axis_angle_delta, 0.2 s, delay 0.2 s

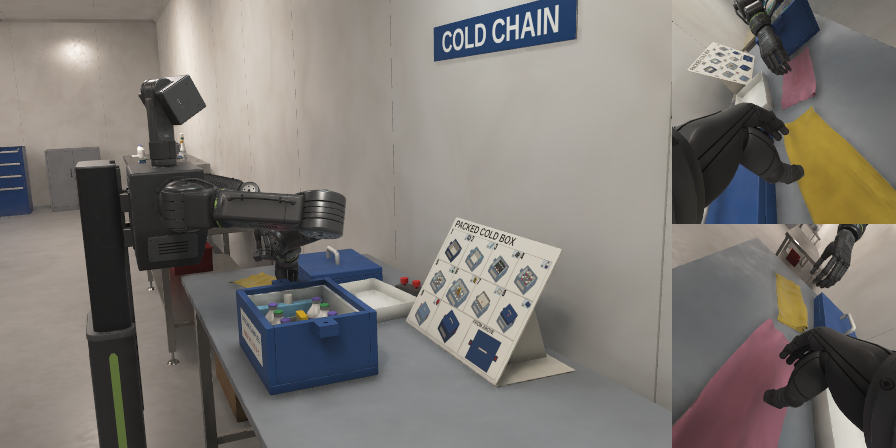R 337 12 63, 0 0 -100, 21 98 0, 47, tips 12 9 105, 17 69 106, 3 69 106, -10 70 102, -23 71 92. L 360 310 112, 0 0 -100, -25 97 0, 46, tips 12 -10 104, 18 -68 105, 3 -69 106, -11 -68 102, -23 -71 91. Base. Camera -74 -1621 563, 33 93 -18, 94 -34 -4

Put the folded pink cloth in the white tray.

right position: -0.1 0.1 -4.2; rotation: 1.00 -0.04 -0.08 0.5; gripper: 4.8; thumb: 0.0 0.0 0.0; index: 0.0 0.0 0.0; middle: 0.0 0.0 0.0; ring: 0.0 -0.1 0.0; little: 0.0 0.0 0.0
left position: 0.0 0.0 0.0; gripper: 4.6; thumb: 0.0 0.0 0.0; index: 0.0 0.1 0.0; middle: 0.0 0.0 0.0; ring: 0.0 0.0 0.0; little: 0.0 0.0 0.0
base: 0.0 0.0 0.0
